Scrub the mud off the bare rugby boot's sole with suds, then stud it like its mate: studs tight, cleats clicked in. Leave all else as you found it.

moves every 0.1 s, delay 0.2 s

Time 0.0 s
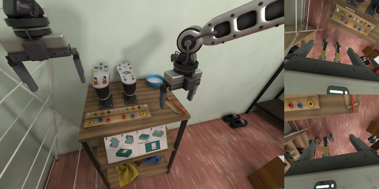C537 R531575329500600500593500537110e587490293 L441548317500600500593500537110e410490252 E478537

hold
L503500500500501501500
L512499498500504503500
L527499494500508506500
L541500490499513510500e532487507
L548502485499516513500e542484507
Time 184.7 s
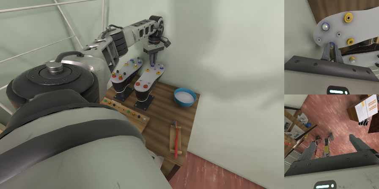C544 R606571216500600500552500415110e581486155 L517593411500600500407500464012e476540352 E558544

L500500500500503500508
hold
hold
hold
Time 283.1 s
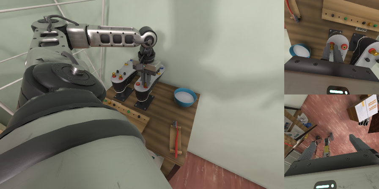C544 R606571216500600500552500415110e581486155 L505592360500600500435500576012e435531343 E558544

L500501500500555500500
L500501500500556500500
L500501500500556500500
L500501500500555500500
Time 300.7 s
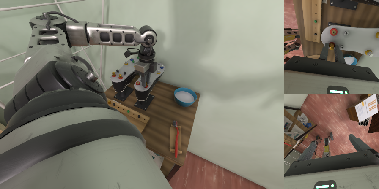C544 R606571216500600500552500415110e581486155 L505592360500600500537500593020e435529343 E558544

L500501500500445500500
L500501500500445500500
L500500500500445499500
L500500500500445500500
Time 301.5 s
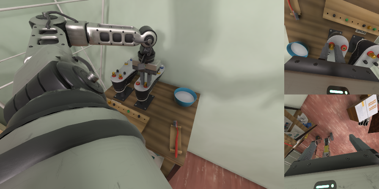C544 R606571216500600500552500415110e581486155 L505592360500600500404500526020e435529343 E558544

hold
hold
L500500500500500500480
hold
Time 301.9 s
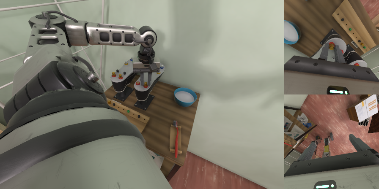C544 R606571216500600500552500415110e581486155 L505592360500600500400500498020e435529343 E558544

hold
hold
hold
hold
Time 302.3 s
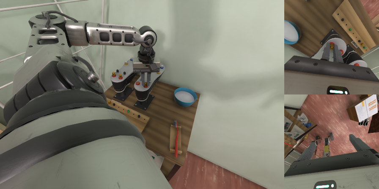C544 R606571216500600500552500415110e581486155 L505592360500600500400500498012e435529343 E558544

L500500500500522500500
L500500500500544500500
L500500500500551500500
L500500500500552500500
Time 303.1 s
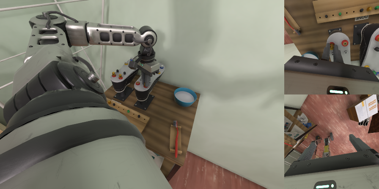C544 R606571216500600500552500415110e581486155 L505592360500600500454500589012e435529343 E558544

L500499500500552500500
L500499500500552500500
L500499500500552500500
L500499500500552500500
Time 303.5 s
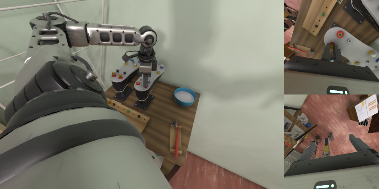C544 R606570216500600500552500415110e581486155 L505592360500600500540500592012e435529343 E558544

L500499500500552500500
L500499500500552500500
L500499500500553500500
L500499500500550500500
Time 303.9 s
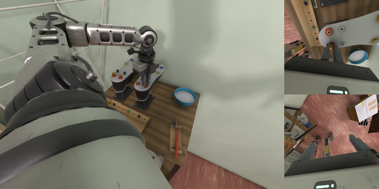C544 R606570216500600500552500415110e581486155 L505592360500600500593500537012e435529343 E558544

L500499500500531500500
L500499500500512500500
hold
hold
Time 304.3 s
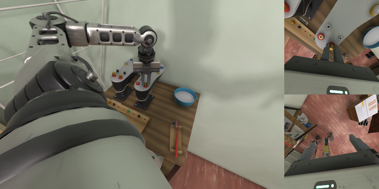C544 R606570216500600500552500415110e581486155 L505592360500600500600500500014e435529343 E558544

hold
hold
hold
hold
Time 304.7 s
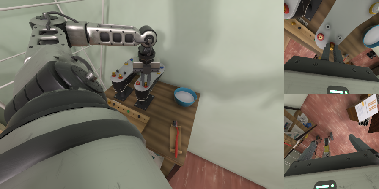C544 R606570216500600500552500415110e581486155 L505592360500600500600500500014e435529343 E558544

hold
L500499499500500500510
L500499499500500500506
hold
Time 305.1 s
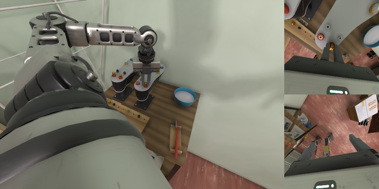C544 R606570216500600500552500415110e581486155 L505592360500600500600500500019e435529343 E558544

hold
L500495500
L500487500
L497479500500491500500
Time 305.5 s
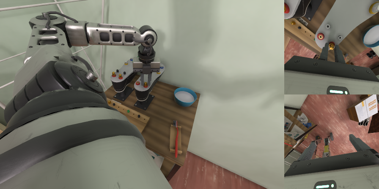C544 R606570216500600500552500415110e581486155 L505591360500600500600500500020e435529343 E558544

L492474500500475500500
L483476501500464500500e488482490
L472485502500459500500e481472482
L464494502500457500500e477466475
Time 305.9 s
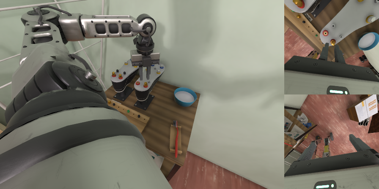C544 R606570216500600500552500415110e581486155 L501581360500600500595500531020e432524340 E558544

L461500502500457500500
L462504502500458500500
L462508502500458500500
L463511502500458500500
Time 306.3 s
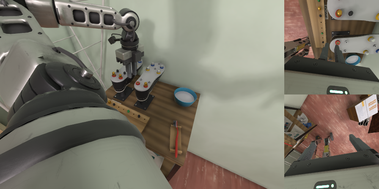C544 R606570216500600500552500415110e581486155 L483580362500600500549500587020e422509329 E558544

L464514502500458500500
L466518502500457500500
L468522501500457500500
L472526501500458500500
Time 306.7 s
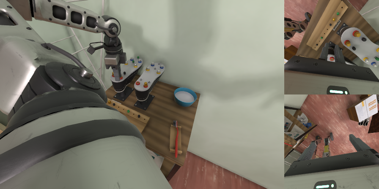C544 R606570216500600500552500415110e581486155 L467588363500600500486500599020e419502320 E558544

L475530502500458500500e501501502
L480533502500458500500e502505507
L485535501500458500500
L488536501500457500500
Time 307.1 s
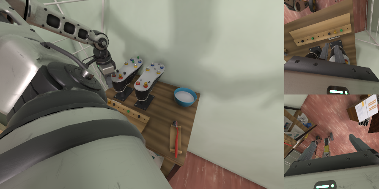C544 R606570216500600500552500415110e581486155 L457601363501600500429500571020e419501320 E558544

L491537500500457500500
L494535500500460501500
L497532500500465501500
L499522500500476500500
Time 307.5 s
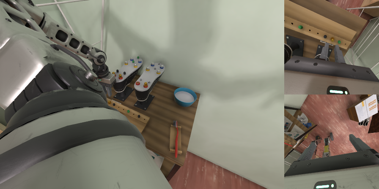C544 R606571216500600500552500415110e581486155 L453617364500600500401500516020e423506328 E558544

L500509500500489500500
hold
hold
L500500500
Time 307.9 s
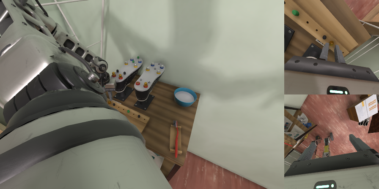C544 R606571215500600500552500415110e581486155 L453621363500600500400500500020e425509331 E558544

hold
hold
hold
hold
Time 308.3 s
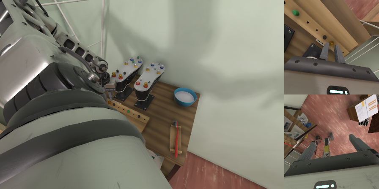C544 R606571216500600500552500415110e581486155 L453621364500600500400500500020e425509331 E558544

hold
hold
L500501500
hold
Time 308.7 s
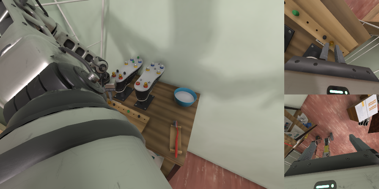C544 R606571216500600500552500415110e581486155 L453621364500600500400500500020e425509331 E558544

hold
hold
L500508500
L500515500
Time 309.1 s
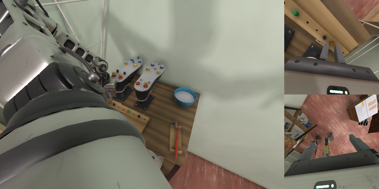C544 R606571216500600500552500415110e581486155 L453622364500600500400500500020e425509331 E558544

L500514501
L500509501
L500504500
hold
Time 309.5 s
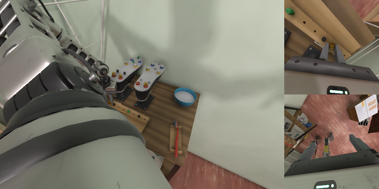C544 R606571215500600500552500415110e581486155 L453627364500600500400500500020e426513333 E558544

L500500500
L500500500500500500480
hold
hold
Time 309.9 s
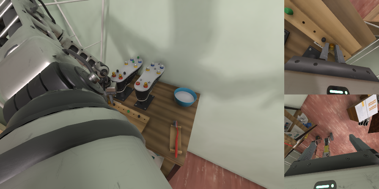C544 R606571216500600500552500415110e581486155 L453627364500600500400500500012e426513334 E558544

hold
hold
hold
L500494500
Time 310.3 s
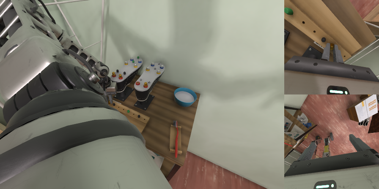C544 R606571216500600500552500415110e581486155 L453627364500600500400500500012e426513334 E558544

L500486500
L500471500e491484485
L501458500500499500500
L504451500500497500500
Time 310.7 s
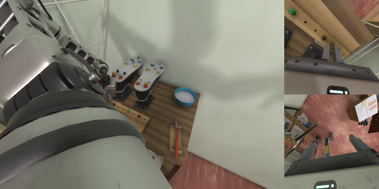C544 R606571216500600500552500415110e581486155 L453621364500600500400500500012e425509330 E558544

L509450500500492500500
L515453500500477500500
L520457501500463500500
L528463502499457499500
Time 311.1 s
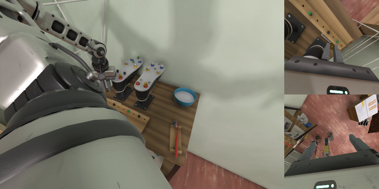C544 R606571216500600500552500415110e581486155 L458597364500600501403500475012e422497321 E558544

L534469502499455499500
L540477502500455500500e517491510
L544484502500456500500
L546490503500455499500
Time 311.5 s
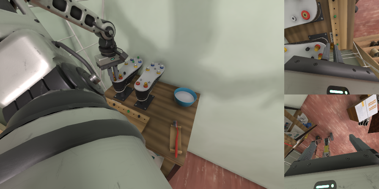C544 R606571216500600500552500415110e581486155 L472585364500600500433500425012e428491322 E558544

L546495503500456499500
L540501502500463499500
L531504502500471499500
L517503502500483499500
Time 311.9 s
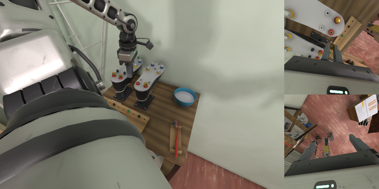C544 R606571216500600500552500415110e581486155 L491582365500600500490500401012e441489330 E558544

L505501500
hold
hold
hold
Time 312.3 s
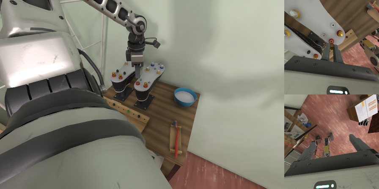C544 R606571216500600500552500415110e581486155 L495583365500600500505500400012e444489332 E558544

hold
L500500500
hold
hold
